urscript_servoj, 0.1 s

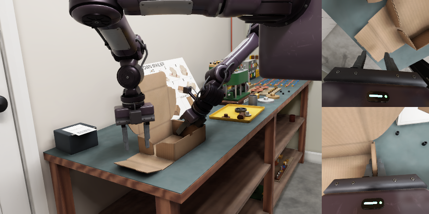R joints 74 37 -115 106 -25 -55 130, 517 -100 26, 67 4 -74, 6 -100 0, 9. L joints 95 45 -114 103 -69 -1 109, 454 206 84, -1 0 -100, -63 -78 0, 50. Torso joints 762. Base. Camera -139 782 397, 63 -74 -24, -77 -64 -6
servoj([1.2895, 0.6514, -2.0099, 1.8442, -0.4406, -0.9654, 2.2643]) # right
rq_move(234) # right
servoj([1.6527, 0.7778, -1.9961, 1.8052, -1.2005, -0.0256, 1.9031]) # left
rq_move(140) # left
set_torso([0.762])
set_base([0.000, 0.000, 0.0000])

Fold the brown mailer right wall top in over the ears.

servoj([1.2599, 0.6612, -2.0028, 1.8674, -0.4388, -1.0408, 2.2921]) # right
rq_move(240) # right
servoj([1.6319, 0.7924, -1.9881, 1.7662, -1.1933, -0.0342, 1.9659]) # left
set_base([0.000, 0.000, 0.0006])
